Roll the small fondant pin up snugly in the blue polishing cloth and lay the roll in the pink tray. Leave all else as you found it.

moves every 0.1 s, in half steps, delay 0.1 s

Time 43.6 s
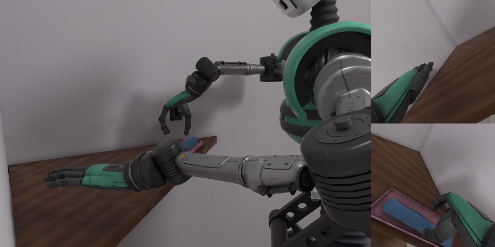C512 R493566540500600500408500538052t515513624i524580625m507581625r490540566l479539560e580524588 L452581423456588519582548470029t555396575i527357597m505347602r482355597l460377585e544532339

R515436494
R507466498
hold
hold
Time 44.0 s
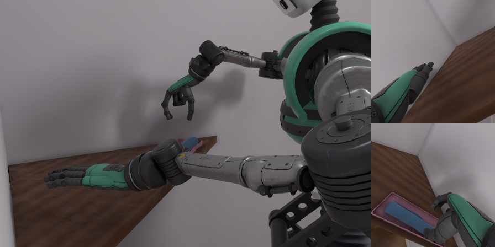C512 R495556539500600500408500538052t515513624i524580625m507581625r490540566l479539560e580521588 L452581423456588519582548470029t555396575i527357597m505347602r482355597l460377585e544532339

hold
hold
hold
hold
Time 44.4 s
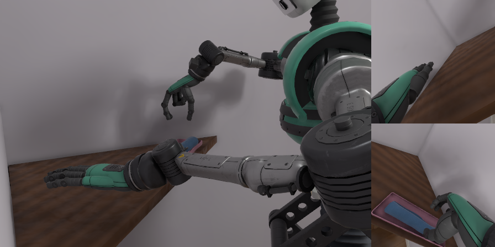C512 R495556539500600500408500538052t515513624i524580625m507581625r490540566l479539560e580521588 L452581423456588519582548470029t555396575i527357597m505347602r482355597l460377585e544532339

hold
hold
hold
hold
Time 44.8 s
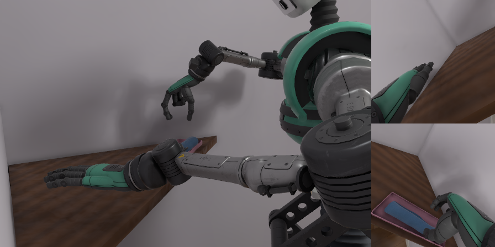C512 R495556539500600500408500538052t515513624i524580625m507581625r490540566l479539560e580521588 L452581423456588519582548470029t555396575i527357597m505347602r482355597l460377585e544532339

done
